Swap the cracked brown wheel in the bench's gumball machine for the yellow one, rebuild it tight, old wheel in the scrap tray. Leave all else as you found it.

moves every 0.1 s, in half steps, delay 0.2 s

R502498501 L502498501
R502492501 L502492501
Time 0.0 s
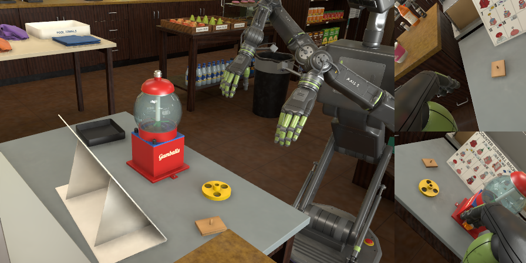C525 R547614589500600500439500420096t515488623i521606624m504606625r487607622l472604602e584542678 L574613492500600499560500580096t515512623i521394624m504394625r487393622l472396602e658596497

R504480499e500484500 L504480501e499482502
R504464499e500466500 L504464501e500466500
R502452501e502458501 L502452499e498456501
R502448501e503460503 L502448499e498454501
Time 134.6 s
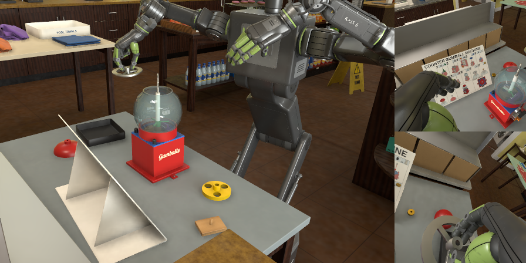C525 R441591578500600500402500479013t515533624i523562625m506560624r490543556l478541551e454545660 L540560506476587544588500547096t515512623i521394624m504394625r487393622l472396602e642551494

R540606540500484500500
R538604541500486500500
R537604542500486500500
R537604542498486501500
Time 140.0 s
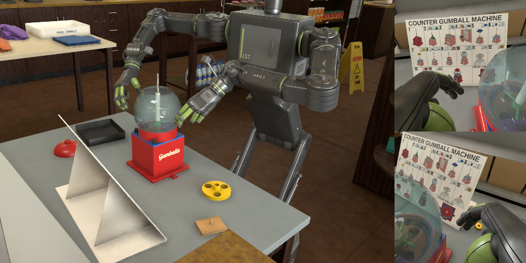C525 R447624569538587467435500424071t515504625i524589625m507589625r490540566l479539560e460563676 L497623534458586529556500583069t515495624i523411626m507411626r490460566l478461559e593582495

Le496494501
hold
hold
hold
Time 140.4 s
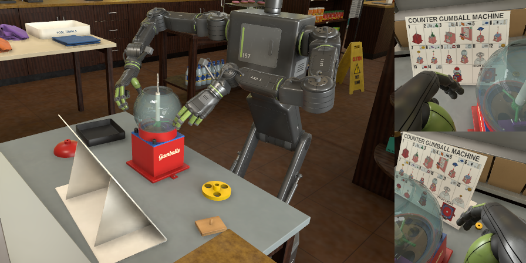C525 R448625569538587467434500424071t515504625i524589625m507589625r490540566l479539560e460563676 L496625535458586528554500584069t515495624i523411626m507411626r490460566l478461559e591582496

R504496499
R506494498
hold
hold
R503498500
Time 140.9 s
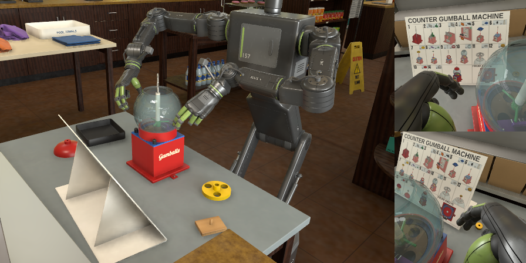C525 R448624568538587467434500425071t515504625i524589625m507589625r490540566l479539560e460563676 L496625535458586528554500584069t515495624i523411626m507411626r490460566l478461559e591582496

hold
R511500494 L492498506
R527500482 L474500515
R533500478 L468502517
R526500481 L477500512
R519498488 L487498510
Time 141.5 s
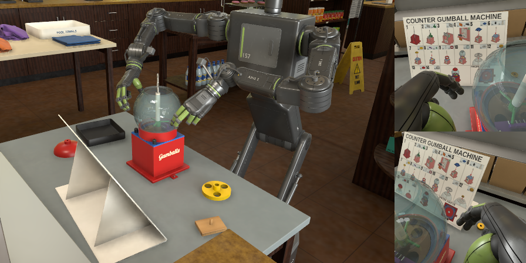C525 R450625567537587467434500425071t515504625i524589625m507589625r490540566l479539560e459563675 L493625536458586528554499584069t515495624i523411626m507411626r490460566l478461559e588583497

R518496491 L490498510
R515498494 L493496510
R511498494499498498500 Li501500500
Rt503500500 Lt503500501i502500500
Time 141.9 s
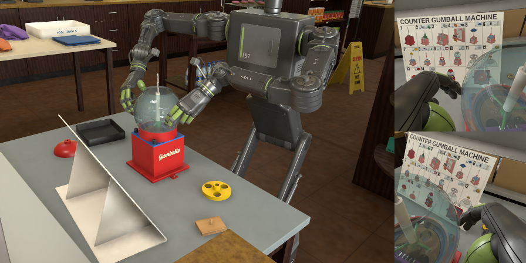C525 R454625564537587467434500425071t514504625i523590625m507589625r490540566l479539560e458564673 L489626538458586528554500584070t514496624i523411626m507411626r490460566l478461559e584584499

Ri502499500 Lt504500501i503500500
Rt504500500
R508492497i503499500 L499492506t505500501i504500500
R508484497t505501500 L499484506t504499500i503500500m500501500
